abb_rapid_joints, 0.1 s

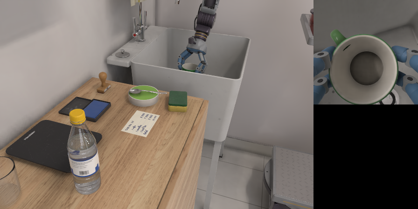R joints 7 69 103 -97 -33 108, 691 70 797, 12 53 -84, 96 -27 -3, 65, tips 18 -43 146, 18 38 142, -18 40 143, -18 -43 143. Torso joints 581. Base. Camera 440 1254 1359, 28 -80 -53, -94 -34 2
MoveAbsJ [7.3,69.3,102.7,-96.7,-33.1,107.6], vmax, fine, tool0;
g_MoveTo 65.4;
Set_thumb [18.3,-43.2,146.3];
Set_index [18.4,38.2,141.7];
Set_middle [-18.4,40.0,142.6];
Set_ring [-18.4,-43.4,143.1];
Set_torso [581.4];
Set_base [0.0,0.0,0.0];

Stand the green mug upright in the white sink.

MoveAbsJ [7.2,76.2,97.4,-94.6,-32.9,105.8], vmax, fine, tool0;
g_MoveTo 50.4;
Set_thumb [18.2,-30.1,144.9];
Set_index [18.4,17.9,136.8];
Set_middle [-18.4,17.7,137.1];
Set_ring [-18.4,-16.5,137.1];
